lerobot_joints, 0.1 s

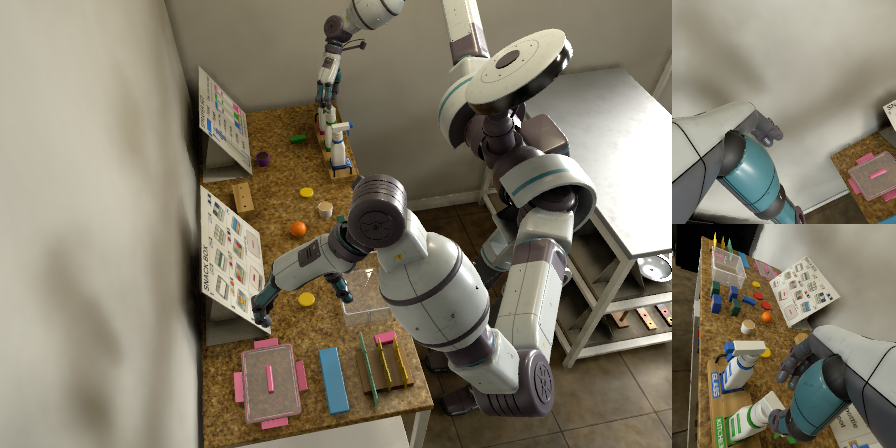R joints 35 125 -55 100 -7 51 76, 396 -695 254, 1 -1 -100, 65 76 0, 39, tips 22 28 153, 33 87 154, 9 87 154. L joints 108 58 -34 96 71 -112 24, 662 449 634, 0 0 -100, -100 0 0, 119, tips 21 14 152, 30 -130 154, 6 -130 154. Torso joints 494. Base. Camera 703 980 1398, -12 -67 -73, -98 21 -3
{"right_j1.pos": 34.6, "right_j2.pos": 124.7, "right_j3.pos": -55.1, "right_j4.pos": 99.7, "right_j5.pos": -7.4, "right_j6.pos": 51.0, "right_j7.pos": 75.8, "right_grip.pos": 32, "right_thumb_x.pos": 21.7, "right_thumb_y.pos": 28.2, "right_thumb_z.pos": 152.7, "right_index_x.pos": 33.4, "right_index_y.pos": 86.9, "right_index_z.pos": 154.3, "right_middle_x.pos": 9.0, "right_middle_y.pos": 87.3, "right_middle_z.pos": 154.4, "left_j1.pos": 108.4, "left_j2.pos": 58.0, "left_j3.pos": -34.0, "left_j4.pos": 95.7, "left_j5.pos": 71.0, "left_j6.pos": -111.6, "left_j7.pos": 24.1, "left_grip.pos": 100, "left_thumb_x.pos": 21.4, "left_thumb_y.pos": 13.5, "left_thumb_z.pos": 151.9, "left_index_x.pos": 29.9, "left_index_y.pos": -129.6, "left_index_z.pos": 153.6, "left_middle_x.pos": 5.8, "left_middle_y.pos": -130.1, "left_middle_z.pos": 154.5, "t1.pos": 494.4, "forward.pos": 0.0, "left.pos": 0.0, "turn_left.pos": 0.0}

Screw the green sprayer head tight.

{"right_j1.pos": 29.8, "right_j2.pos": 118.9, "right_j3.pos": -45.5, "right_j4.pos": 92.0, "right_j5.pos": -18.4, "right_j6.pos": 70.3, "right_j7.pos": 63.2, "right_grip.pos": 32, "right_thumb_x.pos": 21.7, "right_thumb_y.pos": 27.8, "right_thumb_z.pos": 152.7, "right_index_x.pos": 33.4, "right_index_y.pos": 86.6, "right_index_z.pos": 154.3, "right_middle_x.pos": 9.0, "right_middle_y.pos": 87.6, "right_middle_z.pos": 154.1, "left_j1.pos": 108.3, "left_j2.pos": 58.1, "left_j3.pos": -33.9, "left_j4.pos": 95.7, "left_j5.pos": 71.1, "left_j6.pos": -111.6, "left_j7.pos": 23.9, "left_grip.pos": 100, "left_thumb_x.pos": 21.4, "left_thumb_y.pos": 13.5, "left_thumb_z.pos": 151.9, "left_index_x.pos": 29.9, "left_index_y.pos": -129.6, "left_index_z.pos": 153.6, "left_middle_x.pos": 5.8, "left_middle_y.pos": -130.1, "left_middle_z.pos": 154.5, "t1.pos": 494.4, "forward.pos": -0.1, "left.pos": -0.2, "turn_left.pos": 0.0}
